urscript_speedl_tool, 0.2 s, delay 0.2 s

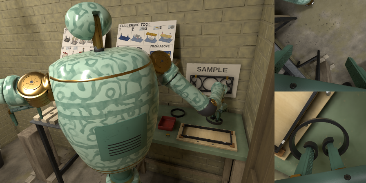R 454 678 966, 0 100 1, -48 -1 88, 28. L -628 481 794, 0 100 0, -93 0 -38, 110. Base. Camera 741, -4 42 91, 100 9 0

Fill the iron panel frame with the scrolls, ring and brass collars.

speedl(in_tool([0.038, -0.174, -0.006, -0.08, -0.05, 1.29]), a=5) # right
rq_move(255) # right
speedl(in_tool([0.000, 0.000, 0.000, 0.00, 0.00, 0.00]), a=5) # left
rq_move(0) # left
set_base([0.000, 0.000, 0.00])
